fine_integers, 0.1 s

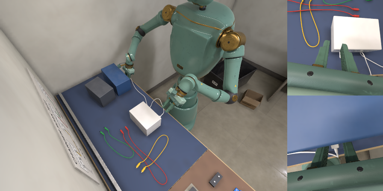R 439 -313 848, 28 -1 -96, -3 -100 0, 30. L 486 206 1015, 64 -11 -76, -17 -99 0, 24. Base. Camera 890 547 1778, -37 -51 -77, -79 62 -3
43851,-31291,84828,31079,-414,4415,2981,48551,20569,101490,28832,-2417,10531,2430,0,0,0

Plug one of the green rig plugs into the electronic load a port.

43897,-31190,84887,31067,-409,4398,2981,48534,20566,101503,28831,-2417,10534,2430,17,0,6
